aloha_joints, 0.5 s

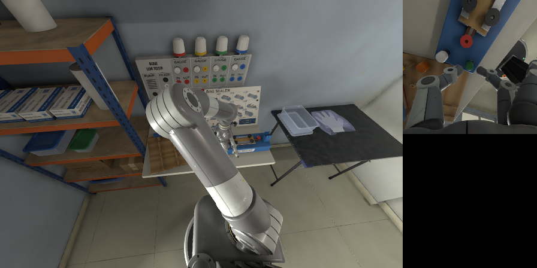R joints -57 45 -62 122 40 57 93, 507 44 950, 0 0 -100, -85 -53 0, 30, tips 0 -28 176, 30 125 157, 0 26 178, -30 121 161. Torso joints 821. Base. Camera 15 158 1683, 61 1 -79, 2 -100 0
[-0.990, 0.785, -1.081, 2.124, 0.703, 0.995, 1.627, 0.20, 0.000, -0.028, 0.176, 0.030, 0.125, 0.157, 0.000, 0.026, 0.178, -0.030, 0.121, 0.161, 0.821, 0.000, 0.000, 0.000]

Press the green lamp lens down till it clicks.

[-0.964, 0.813, -1.042, 2.125, 0.754, 0.965, 1.609, 0.13, 0.000, -0.021, 0.175, 0.030, 0.122, 0.159, 0.000, 0.018, 0.177, -0.030, 0.123, 0.159, 0.821, 0.000, 0.000, 0.000]
